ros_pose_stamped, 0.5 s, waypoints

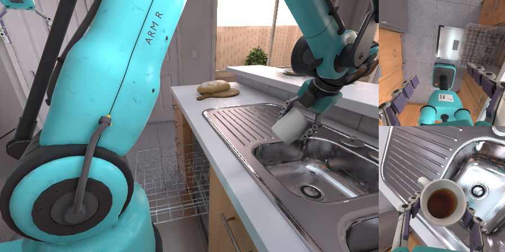R 293 -711 990, 48 -3 -88, -85 -28 -45, 76. L 655 121 1263, 0 0 -100, 34 -94 0, 116. Camera -169 -276 1240, 90 -18 -40, -21 -98 -3
right_pose: {position: {x: 0.2928, y: -0.7112, z: 0.9903}, orientation: {x: -0.772, y: 0.585, z: -0.206, w: 0.138}}
right_gripper: {position: 0.0758}
left_pose: {position: {x: 0.6554, y: 0.1213, z: 1.2628}, orientation: {x: 0.985, y: 0.174, z: -0.002, w: 0.002}}
left_gripper: {position: 0.1160}

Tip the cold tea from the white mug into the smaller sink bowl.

right_pose: {position: {x: 0.2920, y: -0.7092, z: 0.9919}, orientation: {x: -0.663, y: 0.677, z: -0.186, w: 0.261}}
right_gripper: {position: 0.0662}
left_pose: {position: {x: 0.6556, y: 0.1208, z: 1.2627}, orientation: {x: 0.985, y: 0.174, z: -0.001, w: 0.002}}
